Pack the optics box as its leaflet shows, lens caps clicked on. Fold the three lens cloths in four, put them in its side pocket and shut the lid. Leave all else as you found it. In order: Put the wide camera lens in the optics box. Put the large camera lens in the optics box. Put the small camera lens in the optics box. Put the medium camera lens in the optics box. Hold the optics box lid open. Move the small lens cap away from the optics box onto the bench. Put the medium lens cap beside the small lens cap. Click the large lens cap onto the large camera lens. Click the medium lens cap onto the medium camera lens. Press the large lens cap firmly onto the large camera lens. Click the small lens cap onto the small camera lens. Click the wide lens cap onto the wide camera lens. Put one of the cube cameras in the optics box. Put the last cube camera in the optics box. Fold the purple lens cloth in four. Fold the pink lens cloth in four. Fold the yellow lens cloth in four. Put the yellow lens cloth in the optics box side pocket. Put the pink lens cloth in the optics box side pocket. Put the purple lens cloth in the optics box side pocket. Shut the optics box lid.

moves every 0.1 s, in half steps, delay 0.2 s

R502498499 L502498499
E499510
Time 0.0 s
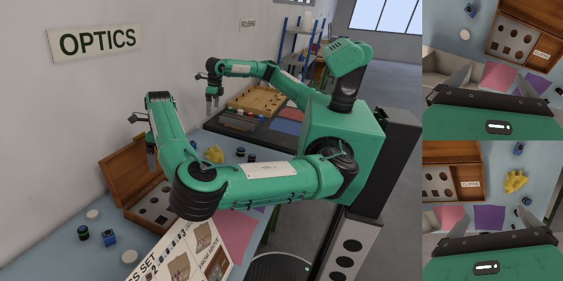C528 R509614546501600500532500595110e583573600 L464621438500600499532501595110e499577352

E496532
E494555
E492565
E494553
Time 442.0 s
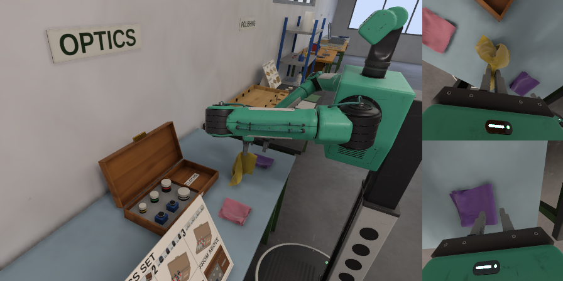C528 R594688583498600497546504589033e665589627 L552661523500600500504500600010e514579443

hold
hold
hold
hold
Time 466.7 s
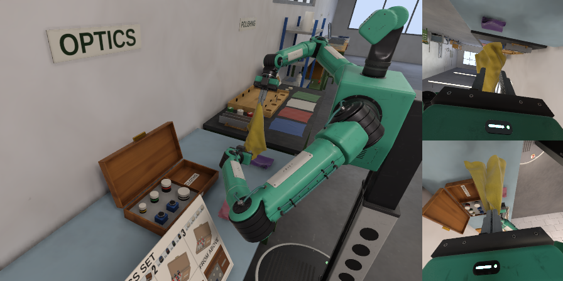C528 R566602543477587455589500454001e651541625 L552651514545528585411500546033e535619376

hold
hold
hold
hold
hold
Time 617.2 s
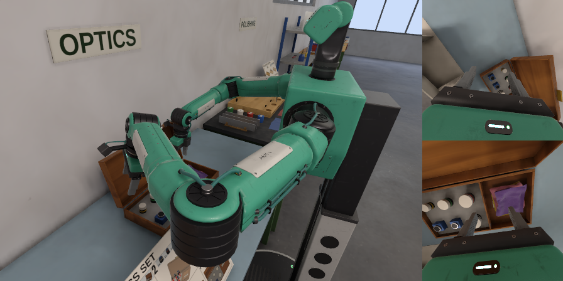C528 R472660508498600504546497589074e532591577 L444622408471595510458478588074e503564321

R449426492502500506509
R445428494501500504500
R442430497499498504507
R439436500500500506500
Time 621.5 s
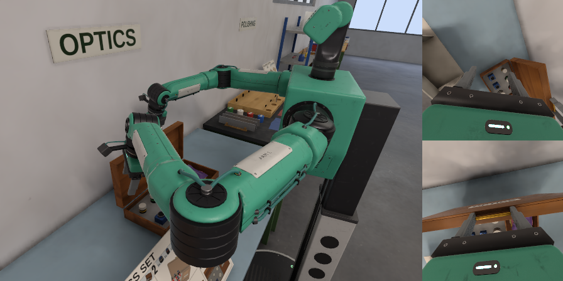C528 R443633503477597512546500589080e520575563 L444622408471595510458478588074e504564321

R572510465503500509500
R571514465503500509500
R571520465505500509500
R569526466506498511500
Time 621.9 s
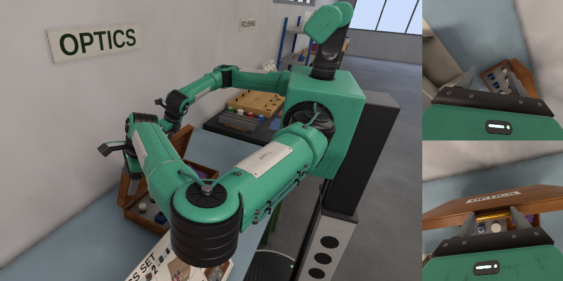C528 R458634495469594517546500589080e522575566 L444622408471595510458478588074e504564321

R567532466506498511500
R565538467505500509500
R562542470504500511500
R560546471504498511500
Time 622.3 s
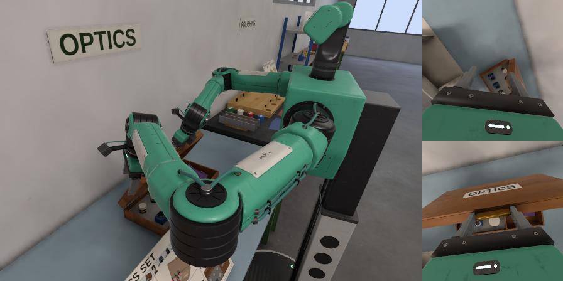C528 R473641488461590521546500589080e521578565 L444622408471595510459478588074e503564321

R555550475506498511500e495544474
R551554476505500509500
R547558477503500509500
R542558481503498509500
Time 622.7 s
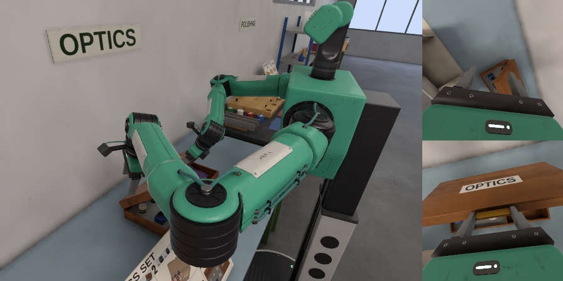C528 R485652481454585525546500589080e519586559 L444622408471595510458478588074e503564321

R538558483503498509500e489516462
R533554486503500509500e486506458
R526550489503498508500
R524550490502498506500
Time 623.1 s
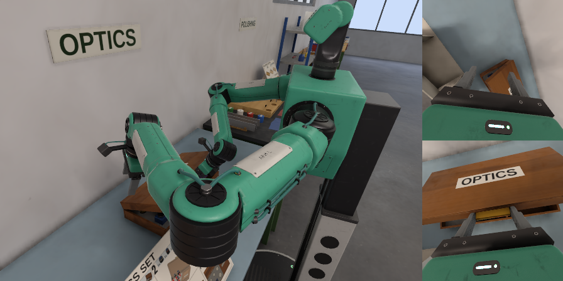C528 R493665477447580528546500589080e518593551 L444622408471595510458478588074e503564321

R521546493502498506500
R517542494502498506500
R515536495502500506500
R513530495501500504500
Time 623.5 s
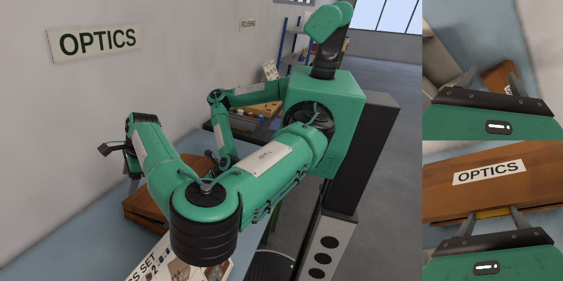C528 R497676475442576531546500589080e517599544 L444622408471595510458478588074e503564321

R511524496501498502500
R509520497
R509516497500500500500
R508514497501500502500
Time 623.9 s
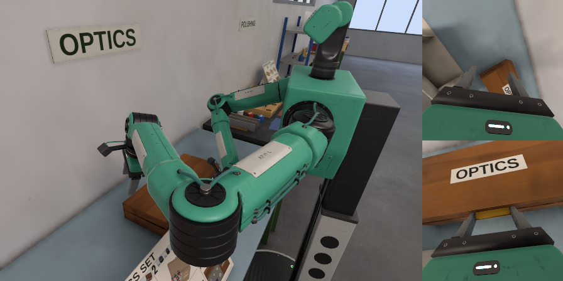C528 R498683474439573532546499589080e518604540 L443622408471595510458478588074e503564321

R508510499
R508510499
R508512499
hold
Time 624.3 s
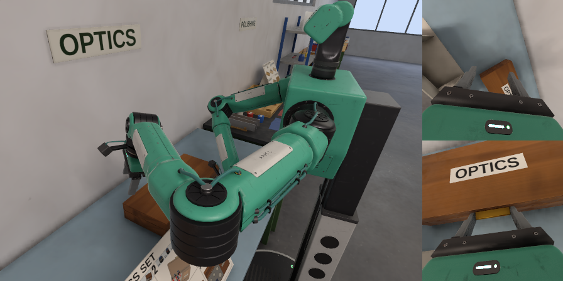C528 R498685474438571533546500589080e518606539 L444622408471595510459478588074e503564321

hold
R506506500499498496521
R506502500499498496527
R511492496e492486496
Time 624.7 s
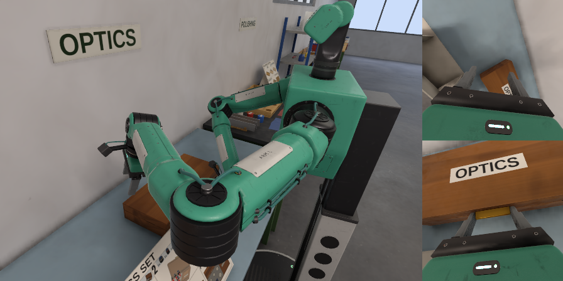C528 R498686474437570533546500589080e519606538 L444622408471595510458478588074e503564321

R518476492497500497507e483468489
R536458488495500491500e486468496
R549444488492500484500e494474513
R551436495488502479500
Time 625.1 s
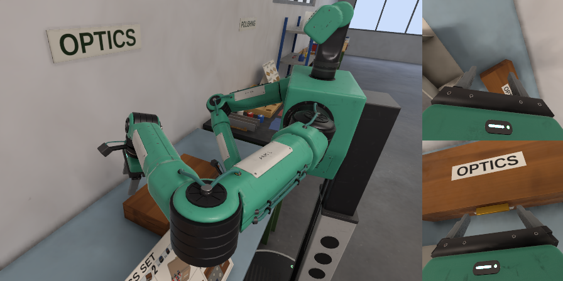C528 R502683473439573531546500589110e517603537 L444622408471595510458478588074e503564321

R548436509488502477500
R547438526488500477500
R547438539488500477500
R544442548488500477500
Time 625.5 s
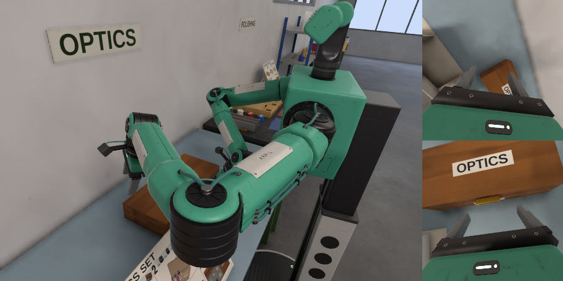C528 R512669473452584525546500589110e516597543 L444622408471595510459478588074e503564321

R541448551488500477500
R540454556488500479500
R540458560491500480500
R540460567491500480500
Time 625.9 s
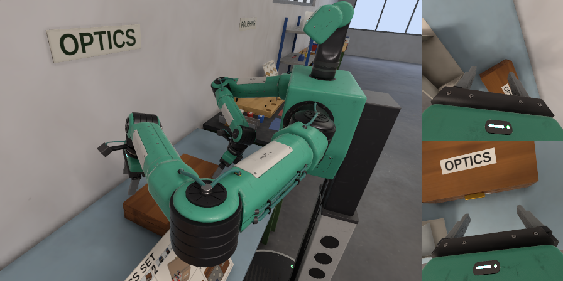C528 R522657483468593516546500589110e521589561 L444622408471595510458478588074e503564321

R537466564492500482500
R524480540
R508492512
hold
